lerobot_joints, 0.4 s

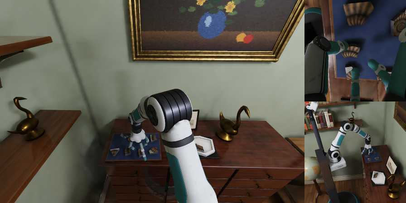R joints -9 30 107 0 43 74, 568 81 81, 0 0 -100, 42 -91 0, 56, tips 0 -36 146, 113 -36 129, 22 29 147, -21 29 147, -113 -36 129. Torso joints 898. Base. Camera 27 160 813, 78 -26 -56, -31 -95 0
{"j1.pos": -9.0, "j2.pos": 29.7, "j3.pos": 107.3, "j4.pos": -0.1, "j5.pos": 43.1, "j6.pos": 74.3, "grip.pos": 35, "thumb_x.pos": 0.0, "thumb_y.pos": -35.7, "thumb_z.pos": 146.0, "index_x.pos": 112.9, "index_y.pos": -36.5, "index_z.pos": 128.9, "middle_x.pos": 21.6, "middle_y.pos": 29.3, "middle_z.pos": 146.8, "ring_x.pos": -21.0, "ring_y.pos": 29.0, "ring_z.pos": 146.8, "little_x.pos": -112.6, "little_y.pos": -36.3, "little_z.pos": 129.5, "t1.pos": 898.5, "forward.pos": 0.0, "left.pos": 0.0, "turn_left.pos": 0.0}

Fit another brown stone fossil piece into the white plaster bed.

{"j1.pos": -16.2, "j2.pos": 36.2, "j3.pos": 100.8, "j4.pos": -0.2, "j5.pos": 42.8, "j6.pos": 90.7, "grip.pos": 35, "thumb_x.pos": 0.0, "thumb_y.pos": -36.3, "thumb_z.pos": 146.2, "index_x.pos": 112.8, "index_y.pos": -36.3, "index_z.pos": 129.3, "middle_x.pos": 21.6, "middle_y.pos": 29.1, "middle_z.pos": 146.9, "ring_x.pos": -20.8, "ring_y.pos": 29.0, "ring_z.pos": 146.9, "little_x.pos": -113.1, "little_y.pos": -36.4, "little_z.pos": 129.4, "t1.pos": 898.5, "forward.pos": 0.1, "left.pos": 0.0, "turn_left.pos": 0.0}
